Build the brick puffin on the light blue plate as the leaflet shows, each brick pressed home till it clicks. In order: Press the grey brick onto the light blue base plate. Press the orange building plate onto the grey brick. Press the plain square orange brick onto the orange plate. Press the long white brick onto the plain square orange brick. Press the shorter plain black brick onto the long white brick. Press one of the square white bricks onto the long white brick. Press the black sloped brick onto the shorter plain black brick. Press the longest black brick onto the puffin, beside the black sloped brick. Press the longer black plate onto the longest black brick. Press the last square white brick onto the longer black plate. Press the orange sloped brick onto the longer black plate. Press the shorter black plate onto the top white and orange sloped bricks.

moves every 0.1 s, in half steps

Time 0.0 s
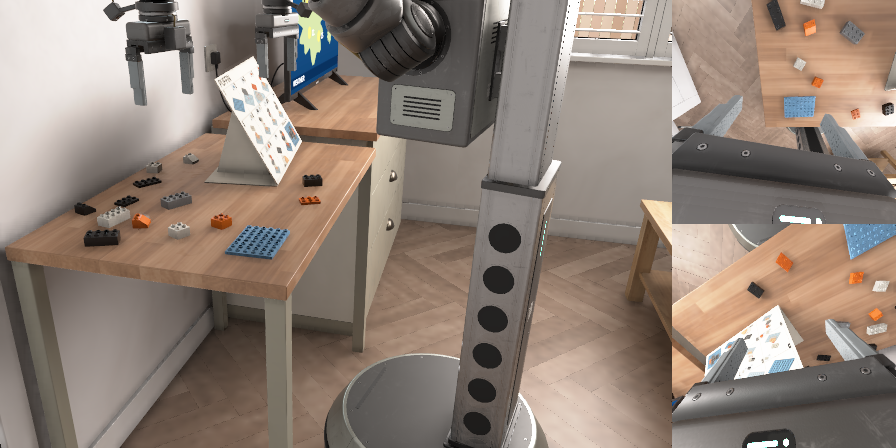C523 R468556601500600500454500411110e522453626 L425555518500600500546500589110e453471465

hold
B500500504
B501500513
B502500527
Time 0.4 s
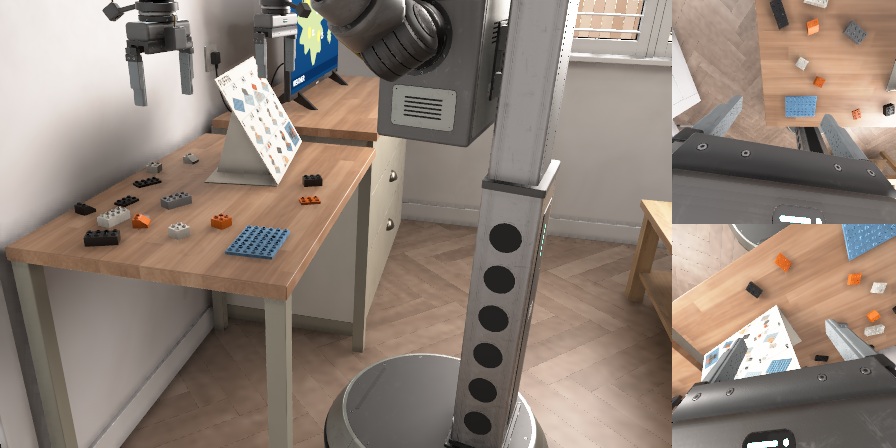C523 R467556600500600500456500410110e520453625 L425554516500600500544500590110e455471463

L500500496 B503500541
B504500554
R500500494 B504500563
L502500498 B505500571
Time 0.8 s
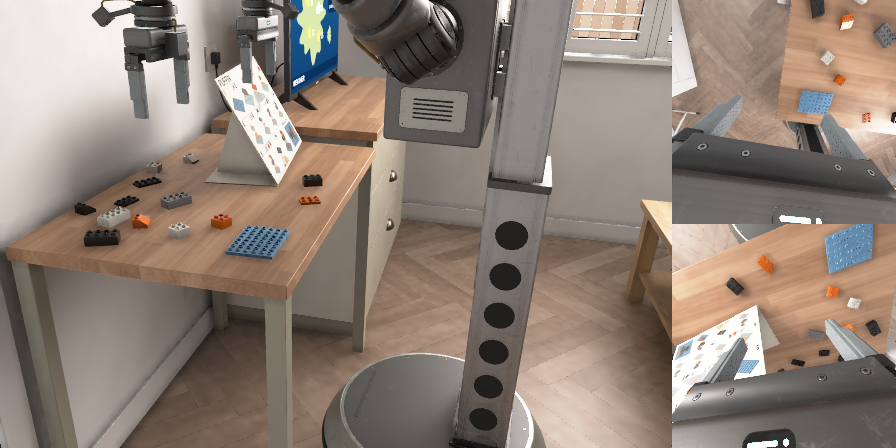C523 R458556582500600500472500404110e508453618 L431555492500600500528500596110e467471448

B505500575
R500498500 L502498498 B506500578
B505500577
B505500574
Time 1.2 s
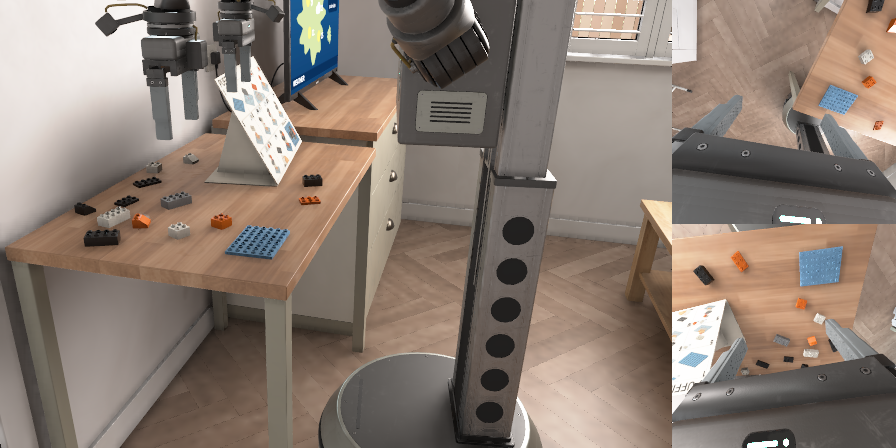C523 R451556556500600500494500400110e492453603 L445555463500600500506500600110e490471428

B505500568
B505500560
L499500504 B504500551
L498500504 B503500539
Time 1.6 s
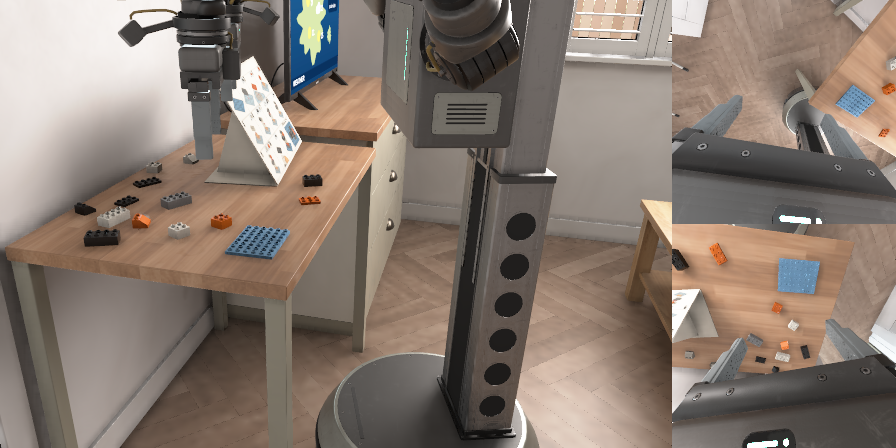C523 R450556538500600500510500400110e482453589 L458555446500600500490500600110e512471416

R501500503 B502500526
R500500504 L500498504 B500500513
L497498505 B493500503
B480500499
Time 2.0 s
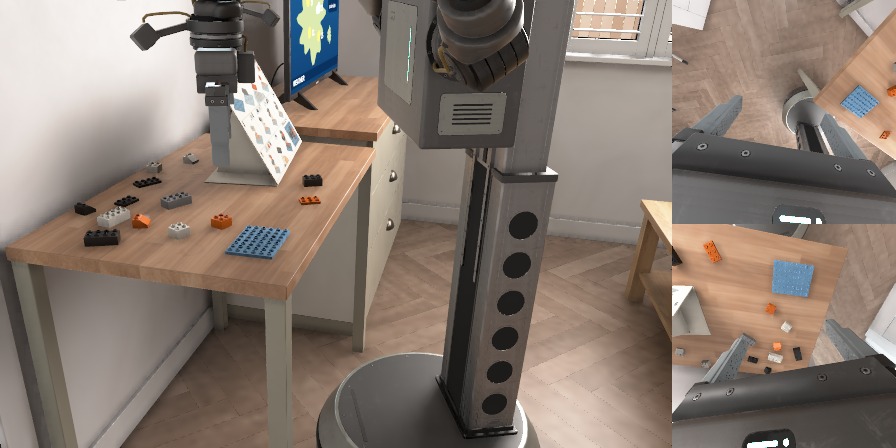C523 R450556533500600500515500401110e481453585 L464555441500600500485500599110e519471414

B469500498
B468500498
R511494501 B479500498
L498502499
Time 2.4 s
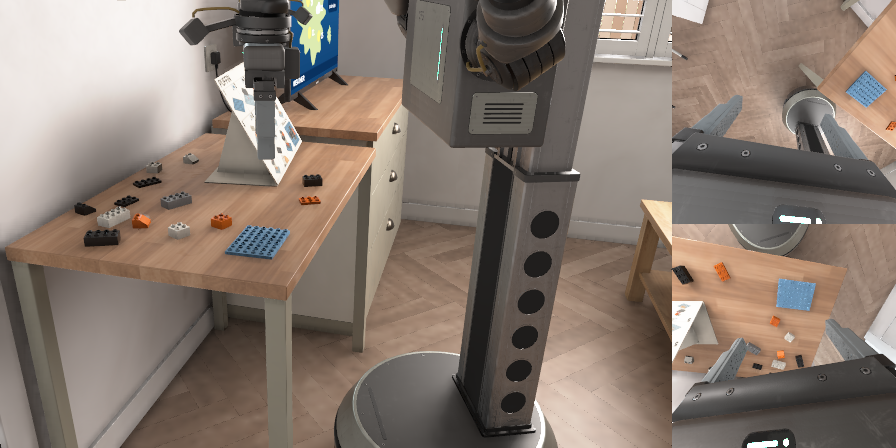C523 R464555535499600500514500401110e492453587 L477554443499600500486500599110e530471416

hold
hold
hold
hold
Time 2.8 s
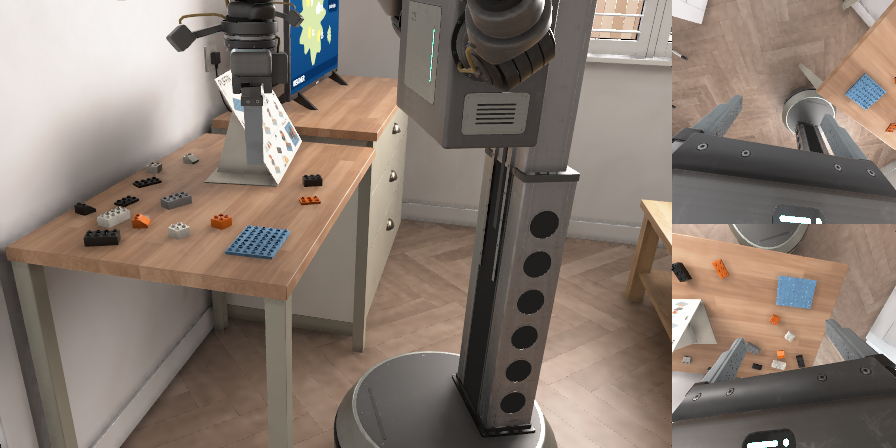C523 R462556536500600500514500401110e492453587 L474555443500600500486500599110e529471416

hold
hold
hold
E497500
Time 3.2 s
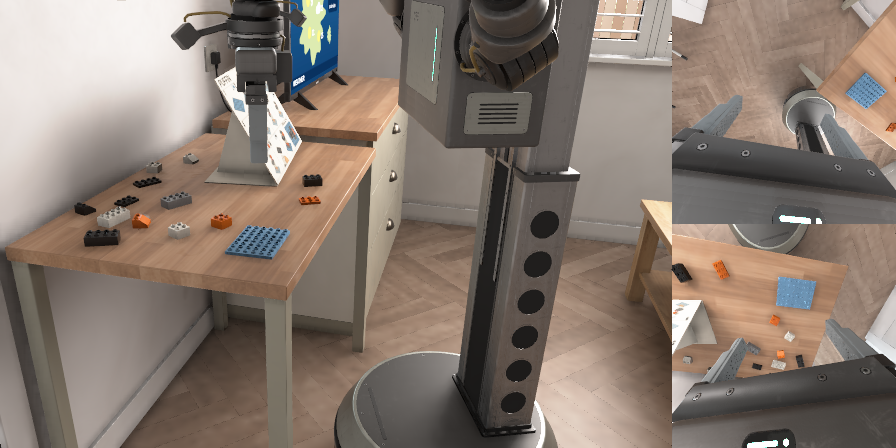C523 R462556535500600500514500401110e492453587 L475555443500600500486500599110e530471416

E481500
E453500
E418500
E387500
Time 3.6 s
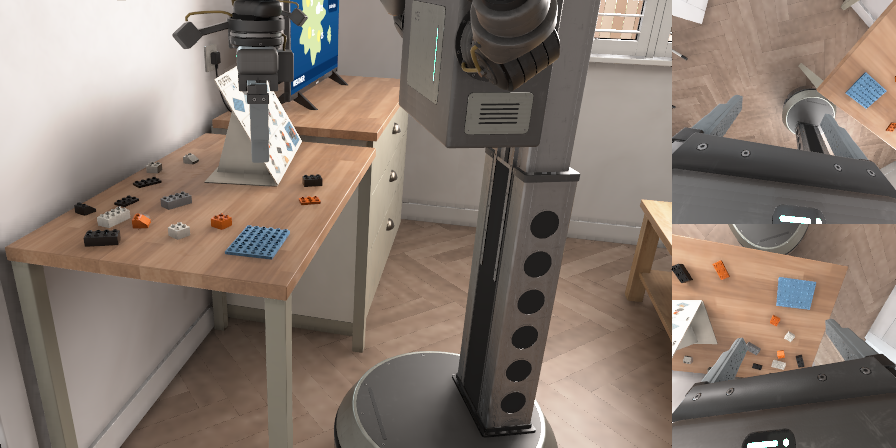C523 R462556535500600500514500401110e492453587 L475555443500600500486500599110e530471416

E366500
E359500
E366500
E388500
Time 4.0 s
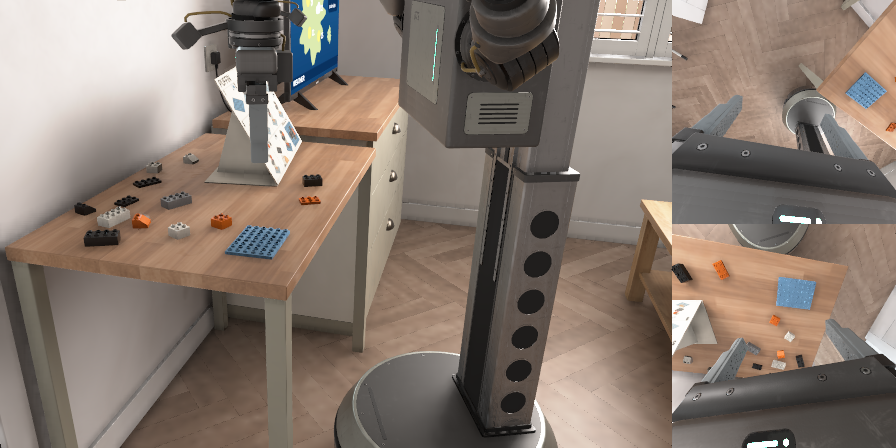C523 R462556535500600500514500401110e492453587 L475555443500600500486500599110e530471416

E420500
hold
hold
hold
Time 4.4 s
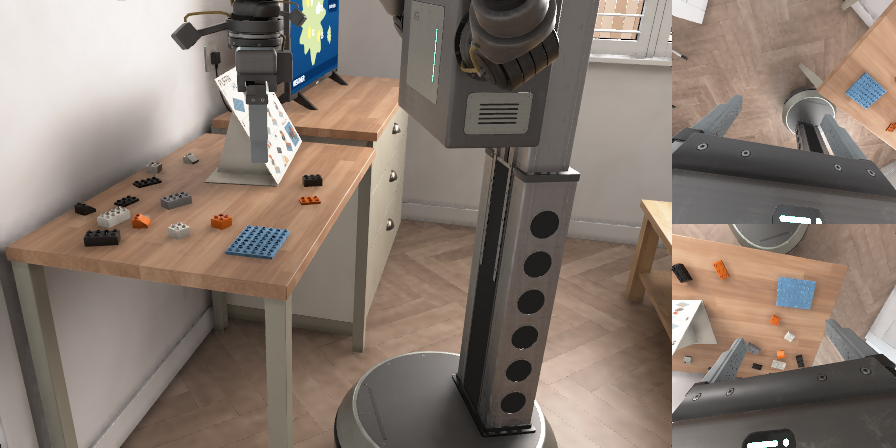C523 R462556535500600500514500401110e492453587 L475555443500600500486500599110e530471416

hold
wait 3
R494506506500502500460
R486516512500504500460
R471532522500518500460
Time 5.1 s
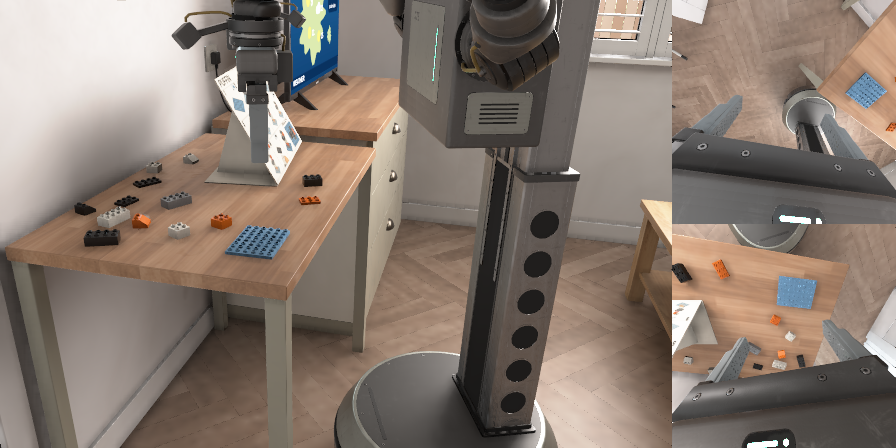C523 R461557536500600500513500401095e491454587 L475555443500600500486500599110e530471416

R458546532500534500460
R449554539500554500470e438548529
R443556542500568500500e425562543
R441558543500576500500e418576554
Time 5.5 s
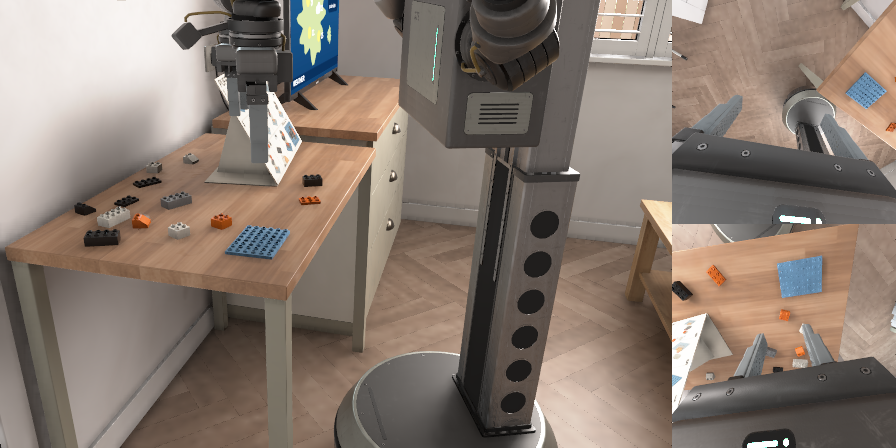C523 R452566543500600500481500402051e480462592 L475555443500600500486500599110e530471416

R442558545500578500500e424580553
R442556545500580500500e431584553
R442554545501578502500e446574543
R442556545501580502500e459566534
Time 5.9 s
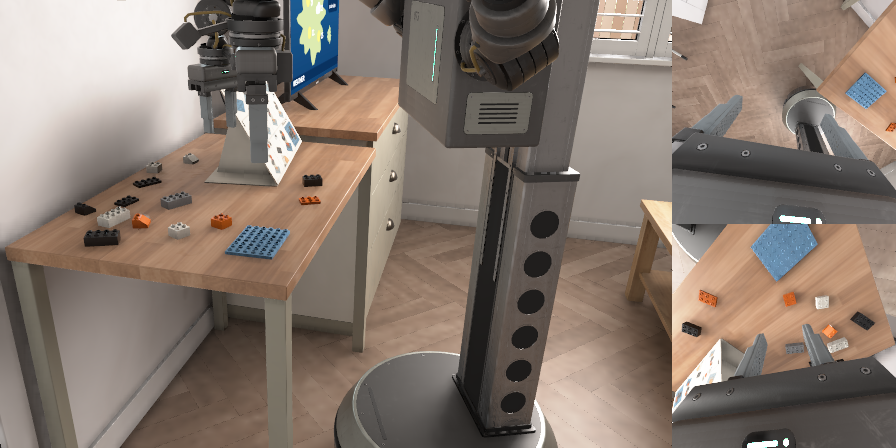C523 R441577552501600500434500425051e467478602 L475555443500600500486500599110e530471416

R442556545501578502500
R441554543500578500500
R441554543500578500500e467572532
R440556544500580500500e469576531
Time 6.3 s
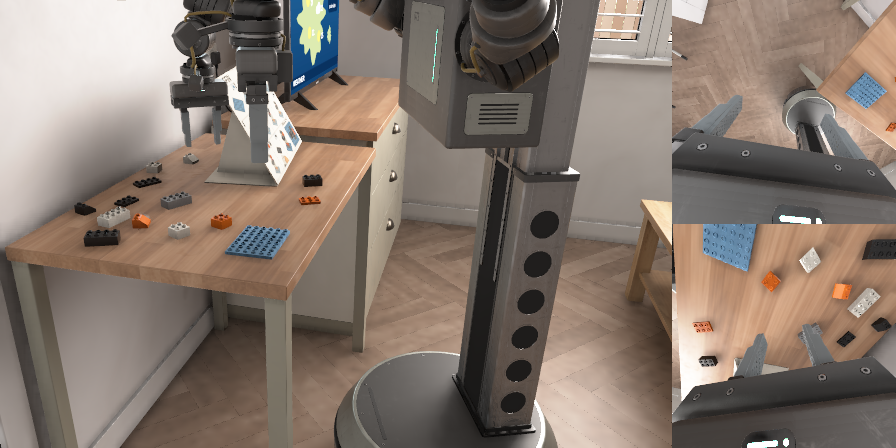C523 R430588560501600500405501468051e461490607 L475555443500600500486500599110e530471416

R441558546500578500500
R441556546501578502500
R443558542501578502500
R447560540501578502500
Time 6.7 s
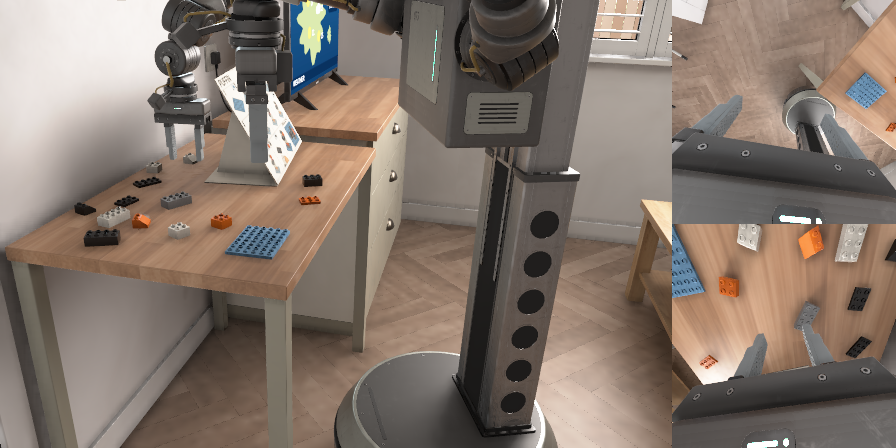C523 R419598568501600500401501514051e456504611 L475555443500600500486500599110e530471416

R451564536501576502500
R460568531501568502500
R469568523499556503500
R483558514499536503500
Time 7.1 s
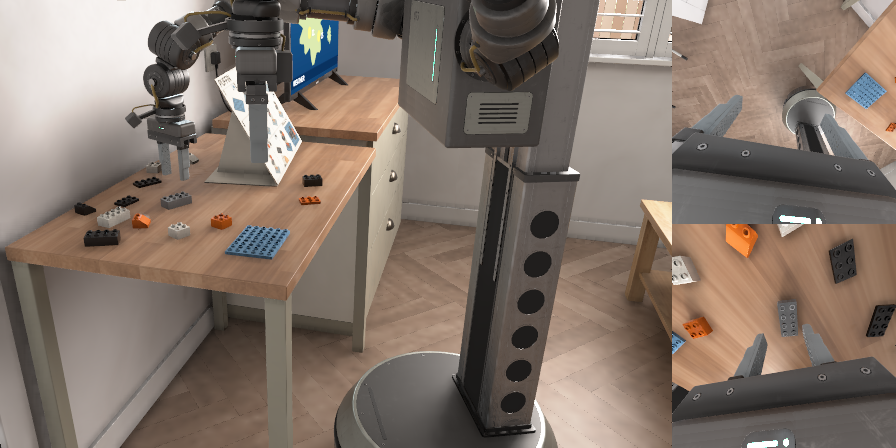C523 R411610574500600500419500559051e454517610 L475555443500600500486500599110e530471416

R490542507500518500500
R496526502500506500500
R498516501
hold
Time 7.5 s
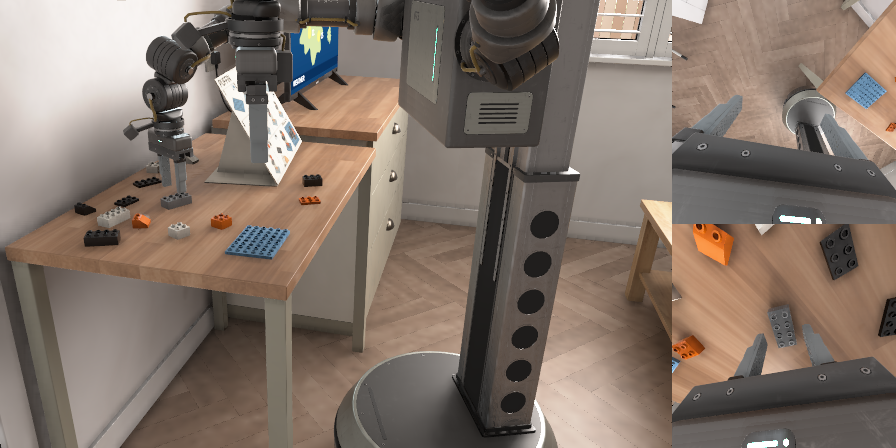C523 R409619576500600500427500569051e454522609 L475555443500600500486500599110e530471416

R500502500
hold
hold
R502510499
R502522499
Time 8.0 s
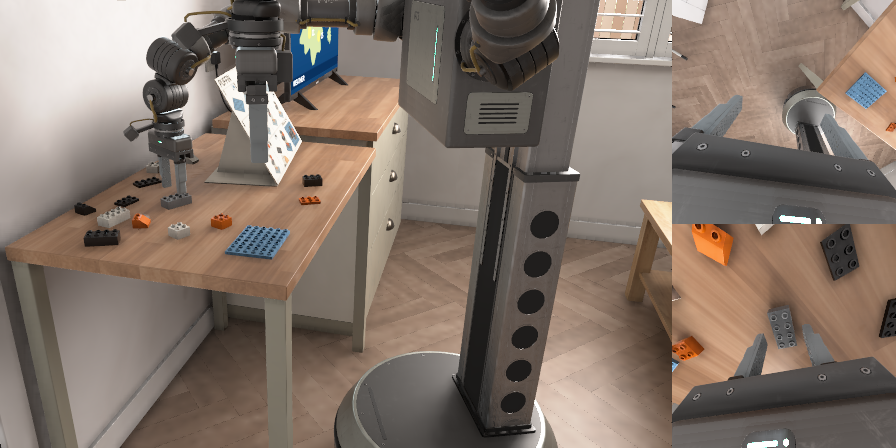C523 R409619576500600500427500568051e454523609 L475555443500600500486500599110e530471416

R502532499
R500530500500500500494
R500524500
R500518500
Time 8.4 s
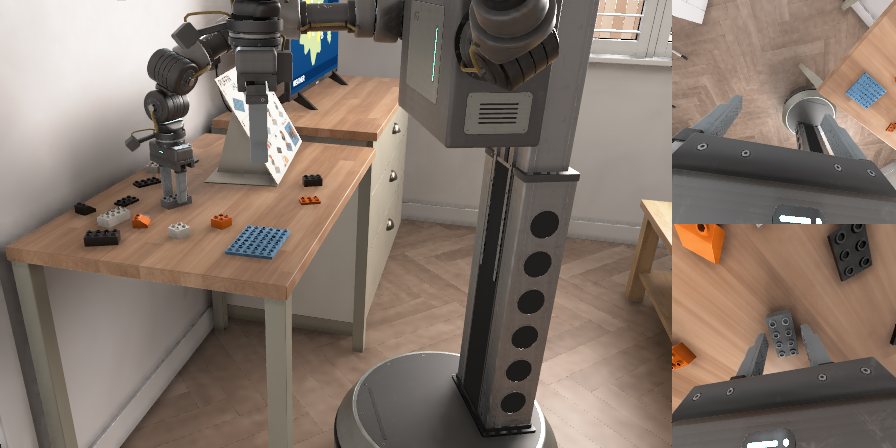C523 R409625576500600500427500568045e454527608 L475555443500600500486500599110e530471416

R500512500
R500508500
hold
hold
